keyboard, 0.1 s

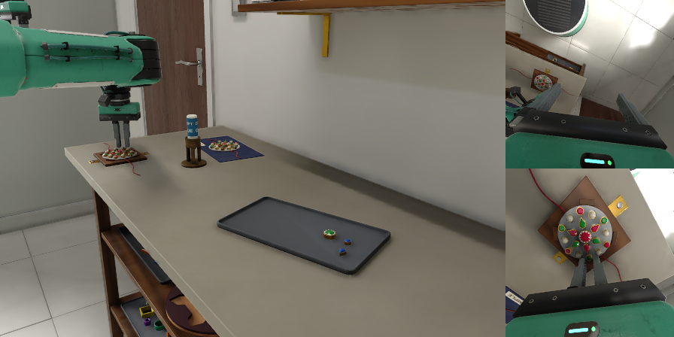R -393 342 1257, 0 100 0, -100 0 -5, 14. L -664 63 1260, 0 100 0, -74 0 67, 110. Base. Camera 1174, 0 32 95, 100 0 0

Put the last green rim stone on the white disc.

R> d1 r16 s4
